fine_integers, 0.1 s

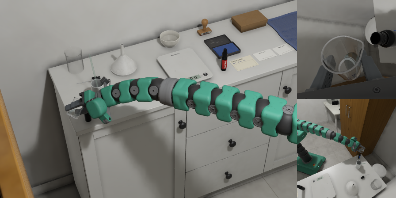R 1008 38 97, 84 20 -50, -35 -51 -79, 45. Camera 227 1124 1339, 30 -67 -68, -93 -38 -3
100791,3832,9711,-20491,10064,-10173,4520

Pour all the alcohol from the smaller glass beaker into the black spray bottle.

100776,3728,9682,-19941,9971,-10056,2966
